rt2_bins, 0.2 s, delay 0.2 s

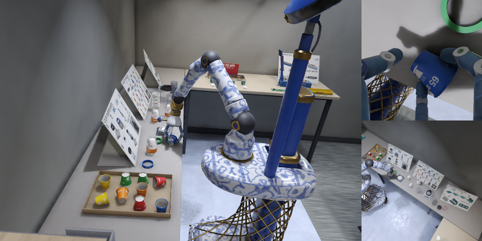R 392 -238 35, 8 30 -95, -25 -92 -31, 56, tips 0 -36 146, 32 18 146, -31 18 146. Base. Camera 359 1110 877, -1 -89 -46, -100 -3 7

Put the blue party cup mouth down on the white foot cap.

0 129 130 125 96 136 127 159 128 131 128 126 127 128 130 127 128 128 128 128
